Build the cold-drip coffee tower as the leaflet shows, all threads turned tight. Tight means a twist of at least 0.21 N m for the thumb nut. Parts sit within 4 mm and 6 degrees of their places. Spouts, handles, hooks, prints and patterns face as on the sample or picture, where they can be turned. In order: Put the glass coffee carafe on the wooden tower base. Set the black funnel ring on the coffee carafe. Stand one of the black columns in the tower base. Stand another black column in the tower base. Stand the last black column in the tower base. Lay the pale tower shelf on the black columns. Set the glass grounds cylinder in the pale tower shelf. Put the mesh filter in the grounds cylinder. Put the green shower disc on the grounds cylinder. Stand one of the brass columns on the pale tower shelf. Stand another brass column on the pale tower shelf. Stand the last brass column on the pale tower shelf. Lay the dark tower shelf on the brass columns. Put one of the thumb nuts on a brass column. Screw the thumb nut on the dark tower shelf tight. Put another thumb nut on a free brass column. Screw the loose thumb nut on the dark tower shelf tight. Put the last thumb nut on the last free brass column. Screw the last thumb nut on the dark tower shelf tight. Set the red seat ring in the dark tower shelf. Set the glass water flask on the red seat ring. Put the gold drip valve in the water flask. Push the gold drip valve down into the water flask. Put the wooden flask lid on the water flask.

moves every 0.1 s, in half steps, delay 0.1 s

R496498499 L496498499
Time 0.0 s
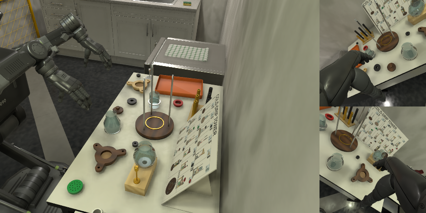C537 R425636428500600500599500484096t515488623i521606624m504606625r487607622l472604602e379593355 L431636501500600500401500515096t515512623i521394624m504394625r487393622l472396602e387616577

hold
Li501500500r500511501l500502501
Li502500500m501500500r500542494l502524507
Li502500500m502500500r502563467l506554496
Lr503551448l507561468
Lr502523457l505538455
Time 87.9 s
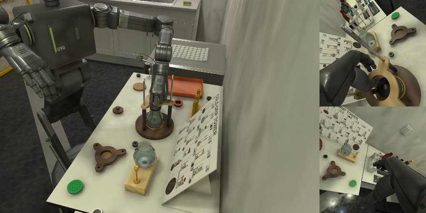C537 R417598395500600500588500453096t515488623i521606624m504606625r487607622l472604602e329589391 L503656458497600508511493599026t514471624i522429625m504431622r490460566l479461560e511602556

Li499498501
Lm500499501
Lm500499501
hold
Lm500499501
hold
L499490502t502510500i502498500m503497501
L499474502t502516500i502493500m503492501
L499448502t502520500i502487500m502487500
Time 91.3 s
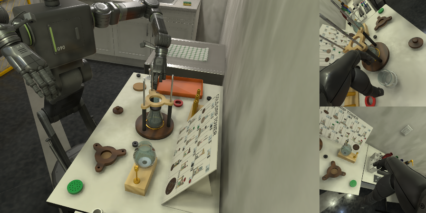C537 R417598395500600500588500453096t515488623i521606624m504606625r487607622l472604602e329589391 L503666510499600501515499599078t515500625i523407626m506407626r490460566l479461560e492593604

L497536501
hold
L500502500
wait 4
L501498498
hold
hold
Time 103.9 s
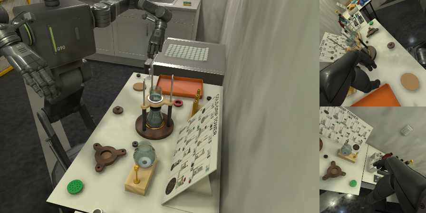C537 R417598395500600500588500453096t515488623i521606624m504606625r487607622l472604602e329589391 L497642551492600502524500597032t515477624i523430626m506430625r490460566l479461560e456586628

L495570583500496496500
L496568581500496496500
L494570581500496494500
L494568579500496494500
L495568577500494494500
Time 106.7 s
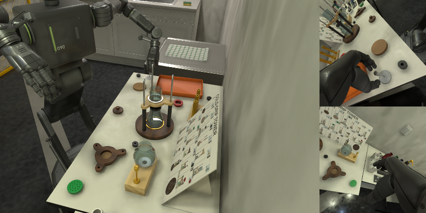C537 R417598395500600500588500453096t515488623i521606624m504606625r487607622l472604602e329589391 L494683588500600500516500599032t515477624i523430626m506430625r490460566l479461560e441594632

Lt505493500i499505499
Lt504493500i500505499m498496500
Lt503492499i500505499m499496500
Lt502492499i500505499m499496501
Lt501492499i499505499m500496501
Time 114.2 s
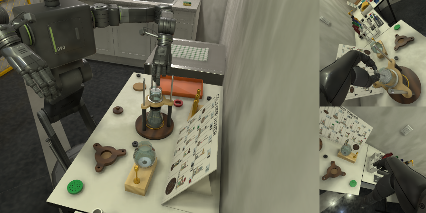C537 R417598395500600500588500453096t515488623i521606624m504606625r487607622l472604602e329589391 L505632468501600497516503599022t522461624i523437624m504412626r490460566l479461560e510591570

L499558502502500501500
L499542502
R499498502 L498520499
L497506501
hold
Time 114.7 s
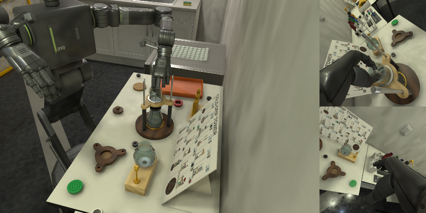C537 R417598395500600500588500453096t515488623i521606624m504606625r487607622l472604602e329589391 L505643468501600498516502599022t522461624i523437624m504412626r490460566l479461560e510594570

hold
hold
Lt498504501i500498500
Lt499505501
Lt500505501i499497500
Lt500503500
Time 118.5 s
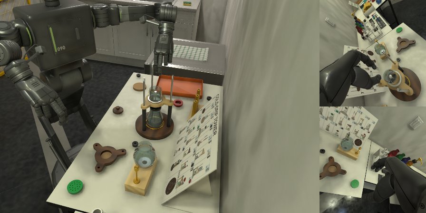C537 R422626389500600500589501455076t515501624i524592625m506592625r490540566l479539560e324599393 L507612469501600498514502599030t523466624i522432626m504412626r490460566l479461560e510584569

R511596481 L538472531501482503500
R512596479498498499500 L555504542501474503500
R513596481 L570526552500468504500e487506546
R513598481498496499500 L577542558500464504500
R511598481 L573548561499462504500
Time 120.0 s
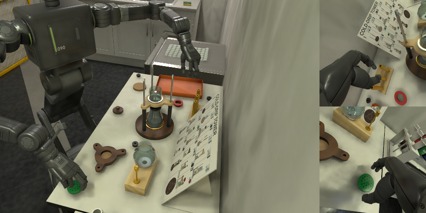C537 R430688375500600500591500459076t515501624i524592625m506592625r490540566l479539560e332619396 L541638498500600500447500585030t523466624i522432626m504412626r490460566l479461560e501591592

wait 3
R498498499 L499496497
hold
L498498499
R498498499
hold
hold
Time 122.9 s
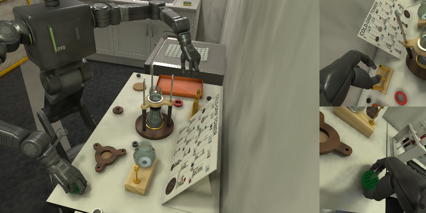C537 R430696375500600500591500459052t517513625i525581626m503579625r490540566l479539560e334623397 L541637498500600500447500585030t523466624i522432626m504412626r490460566l479461560e501591592

hold
hold
R499478502
R502456505
R507428515500496500500
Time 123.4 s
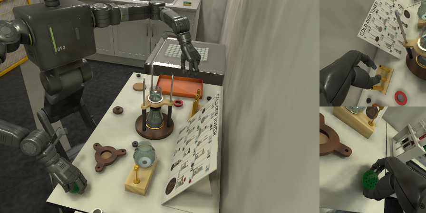C537 R430692376500600500591500459052t518514625i524581625m503580625r490540566l479539560e333621396 L541637498500600500447500585030t523466624i522432626m504412626r490460566l479461560e501591592

R512410530500494500500
R520402544500492500500
R523404553500490500500
R528408562502488501500
R530414564502488501500
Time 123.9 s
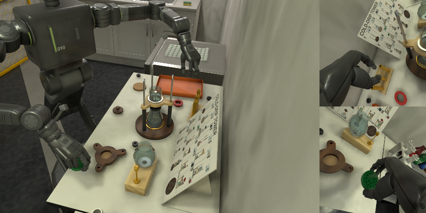C537 R435668387500600500594500466052t518514625i524581625m503580625r490540566l479539560e333614394 L541637498500600500447500585030t523466624i522432626m504412626r490460566l479461560e501591592

R534414570502486501500e533480485
R534418570500486500500
R536422571500488500500
R537422573502488501500
R539422574502488501500
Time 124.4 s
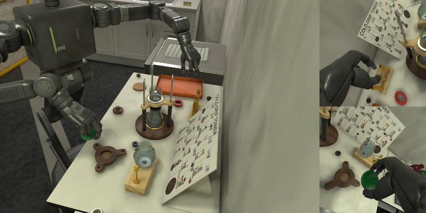C537 R445647406500600500597500477052t518514625i524581625m503580625r490540566l479539560e346610390 L541637498500600500447500585030t523466624i522432626m504412626r490460566l479461560e501591592

R541424573502488501500
R543424574500490500500
R545428574500490500500
R546430577503492499500
R549434576503492499500
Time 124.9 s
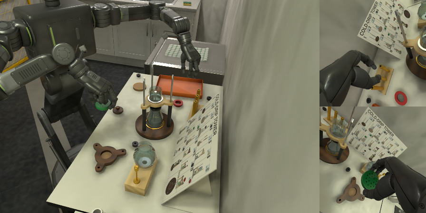C537 R457628425500600501599500486052t518514625i524581625m503580625r490540566l479539560e368605390 L541638498500600500447500585030t523466624i522432626m504412626r490460566l479461560e501591592

R553438577502490501500
R556444580500490500500
R559452583501488498500
R561458584501486498500
R563470583500486500500
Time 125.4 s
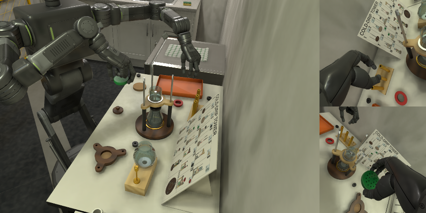C537 R472615447499600502600501497052t518514625i524581625m503580625r490540566l479539560e393596397 L541638498500600500447500585030t523466624i522432626m504412626r490460566l479461560e501591592

R567480584500486500500
R569498579501488498500
R572516569501488498500
R569544549501486498500
R566566529499484497500e538540542
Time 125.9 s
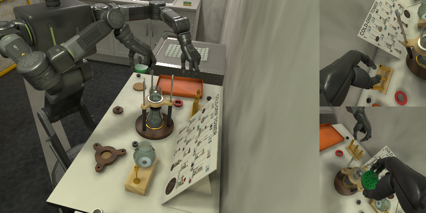C537 R491617466499600501600501509052t518514625i524581625m503580625r490540566l479539560e413593412 L541638498500600500447500585030t523466624i522432626m504412626r490460566l479461560e501591592

R558582511499482497500
R549586499499482497500
R535574492499486497500
R520550492499490497500
R508526495
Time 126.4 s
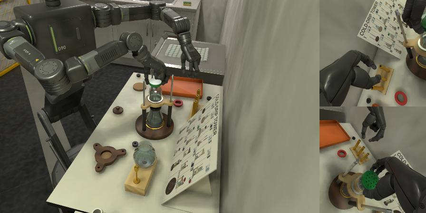C537 R504636467499600500597501522052t518514625i524581625m503580625r490540566l479539560e416603417 L541638498500600500447500585030t523466624i522432626m504412626r490460566l479461560e501591592

hold
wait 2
R496498499
hold
R494498498
hold
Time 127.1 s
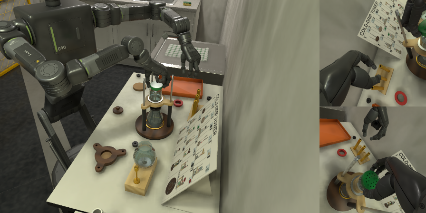C537 R504637467500600500597500523052t518514625i524581625m503580625r490540566l479539560e416604417 L541638498500600500447500585030t523466624i522432626m504412626r490460566l479461560e501591592

hold
hold
R496498500497500501500
R496498500495500502500
R496498500495500502500
R496502500
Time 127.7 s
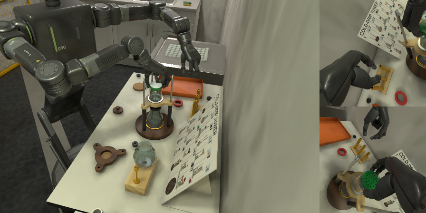C537 R504637466499600498597502523052t518514625i524581625m503580625r490540566l479539560e417603418 L541638498500600500447500585030t523466624i522432626m504412626r490460566l479461560e501591592

R496506499498500499500
R496508499
R496508499
R497506501
R497506501
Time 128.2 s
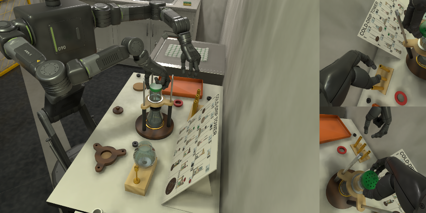C537 R504639466499600496597502523052t518514625i524581625m503580625r490540566l479539560e416604418 L541638498500600500447500585030t523466624i522432626m504412626r490460566l479461560e501591592

R497506501
R496504500
R496500499
hold
hold
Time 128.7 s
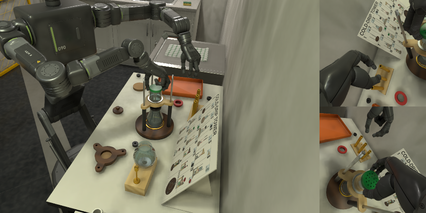C537 R503641466499600496597502523052t518514625i524581625m503580625r490540566l479539560e416605418 L541638498500600500447500585030t523466624i522432626m504412626r490460566l479461560e501591592

hold
Rt498487499i500507500m500506501
hold
Rt498487499i500507500m500507501
R497498501i499504500m501505500
Rt499501499i498502500m501504499
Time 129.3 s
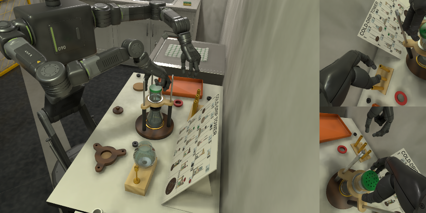C537 R504641466498600496597502523073t516500624i524589625m503587626r490540566l479539560e416605418 L541638498500600500447500585030t523466624i522432626m504412626r490460566l479461560e501591592

Rt500504500
Rt500504500i498500500
Rt500503500
Rt500502500
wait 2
R496480499 L504508495496500505500t492512501i502495500m502516500
R494462498 L511520487493498512500
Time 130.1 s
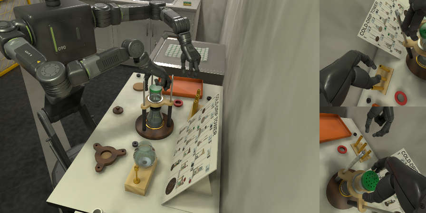C537 R504641466498600496597502523070t516505624i521590625m504589625r490540566l479539560e416604418 L541638498500600499447500585030t523467624i522432626m504412626r490460566l479461560e501591592

R484442492500506500500e500476494 L524536477488498521500t494510500
R468432482500512500500 L531548469482498525500
R452424467500520500500 L536556466481496529500e516520461
R439424458500526500500 L536556466480494531500e517526455
R433428452500530500500 L534554466478494530500e516532451
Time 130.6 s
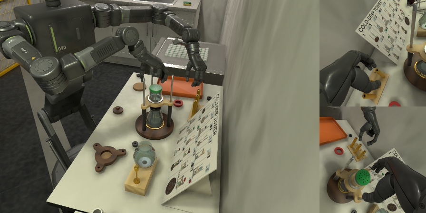C537 R497624462499600497599502512070t516505624i521590625m504589625r490540566l479539560e412596411 L549649490478596486445500583036t516479624i523428626m506427626r490460566l479461560e506596582

R430436448500532500500 L531552469479494528500e516544444
R427440443500534500500 L526542476483494522500
R427446437500534500500 L517532483489496513500
R429458431500534500500 L505516491495498507500
R431468426500536500500
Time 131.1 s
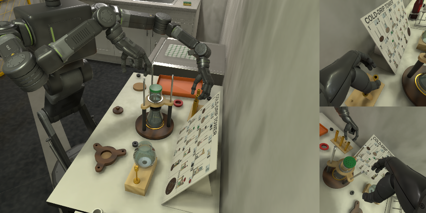C537 R479609446499600497598500482070t516505624i521590625m504589625r490540566l479539560e399588400 L555661483460587471442500581036t516479624i523428626m506427626r490460566l479461560e508605572

R434480420502536501500e443494468
R438490415502536501500e441506470
R438502413502536501500
R439508411500536500500
R439510411500536500500
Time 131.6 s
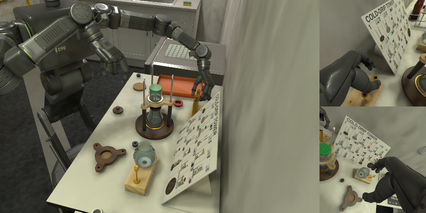C537 R463606425499600499587501451070t516505624i521590625m504589625r490540566l479539560e382589392 L555661483459587471441500581036t516479624i523428626m506427626r490460566l479461560e508605572

R438514413501536498500
R438516415501534498500 L497498501
R436516414500534500500
R433514416500534500500
R435514416500534500500
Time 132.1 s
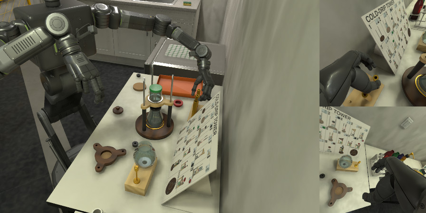C537 R447610402500600500568500426070t516505624i521590625m504589625r490540566l479539560e362592387 L555661483459587471441500581036t516479624i523428626m506427626r490460566l479461560e508605572

R437516417500532500500
R443516424500528500500
R454512440500522500500
R468508458500516500500
R482502479
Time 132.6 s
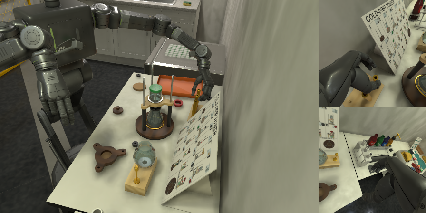C537 R434615383500600501547500412070t516505624i521590625m504589625r490540566l479539560e348593387 L555661483459587471441500581036t516479624i523428626m506427626r490460566l479461560e508605572

hold
R497498501
hold
hold
hold
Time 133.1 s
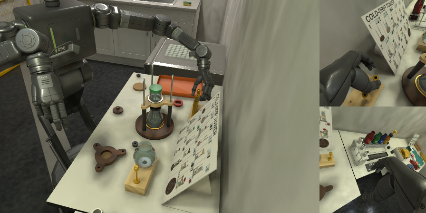C537 R432615381500600500546500411070t516505624i521590625m504589625r490540566l479539560e348593387 L555661483459587471441500581036t516479624i523428626m506427626r490460566l479461560e508605572

hold
R499498502
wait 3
L497508501
L497520501
L498532499
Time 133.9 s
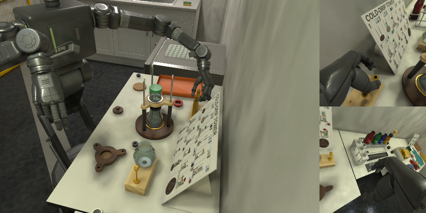C537 R433615381500600500546500411070t516505624i521590625m504589625r490540566l479539560e348593387 L555664483459587471441500581036t516479624i523428626m506427626r490460566l479461560e508606571

R497498501 L498538499
L496534499
L497524501
L497510501
hold
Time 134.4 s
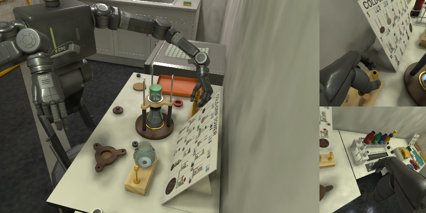C537 R433615381500600500546500411070t516505624i521590625m504589625r490540566l479539560e348593387 L555671483459587471441500581036t516479624i523428626m506427626r490460566l479461560e508610569

hold
Lt500493500i498505500m498506500
Lt500490500i499504500m498506499
Lt500488499i500509498m498508497
Lt501487498i500509498m500508497
Lt502487498i500508498m500508497
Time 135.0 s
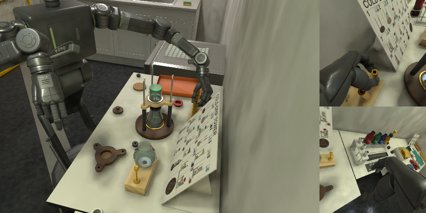C537 R433615381500600500546500411070t516505624i521590625m504589625r490540566l479539560e348593387 L555671483459587471441500581015t516466624i523436624m504437623r490460566l479461560e508610569

Lt502488497i499508497m500508496
Lt501486496i499508497m500508496
Lt501484495
Lt500484495
Lt499483494
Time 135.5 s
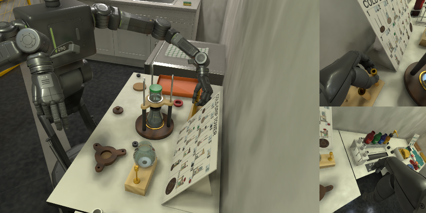C537 R433615381500600500546500411070t516505624i521590625m504589625r490540566l479539560e348593387 L555671483459587471441500581011t517464624i523438624m504439622r490460566l479461560e508610569

Lm501508496
hold
hold
L498480499
L496462499498500499500
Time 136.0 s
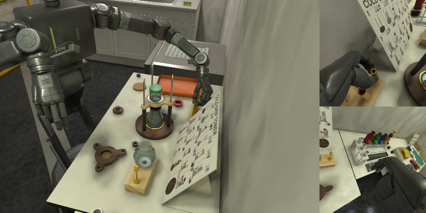C537 R433615381500600500546500411070t516505624i521590625m504589625r490540566l479539560e348593387 L555670483459587471441499581011t515464624i523438624m504438622r490460566l479461560e508610569

L494438500e503468516
L488422498e505460517
L484406496501502498500e501456522
L479400494501502496500e501456522
L476392491502500494500
